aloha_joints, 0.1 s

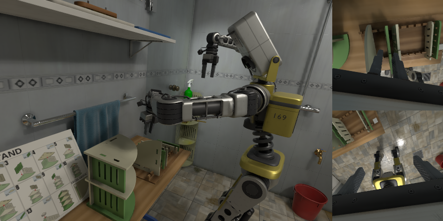R joints 147 24 -110 95 -39 94 -117, 348 -77 520, 0 0 -100, 0 -100 0, 110. L joints 80 59 -85 103 79 -78 37, 479 275 217, 19 -5 -98, -13 -99 2, 21. Torso joints 448. Base. Camera -108 928 602, 57 -77 -28, -79 -61 8
[1.403, 1.037, -1.487, 1.795, 1.378, -1.357, 0.637, 0.19, 2.564, 0.422, -1.912, 1.655, -0.685, 1.647, -2.037, 1.00, 0.448, 0.000, 0.000, 0.000]

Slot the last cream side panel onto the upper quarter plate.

[1.348, 0.832, -1.513, 1.597, 1.392, -1.431, 0.914, 0.19, 2.564, 0.423, -1.912, 1.656, -0.684, 1.647, -2.037, 1.00, 0.448, 0.000, 0.000, 0.000]
